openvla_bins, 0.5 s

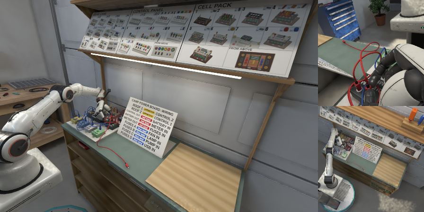R -382 114 1160, 65 75 13, -25 37 -90, 0, tips 25 52 154, 27 79 157, 9 64 89, -15 61 79, -31 59 71. Base. Camera 662, 6 -91 -40

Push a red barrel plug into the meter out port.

128 138 132 128 127 130 0 128 130 126 128 126 126 128 128 128 128 128 128 128 128 128 128 128 128
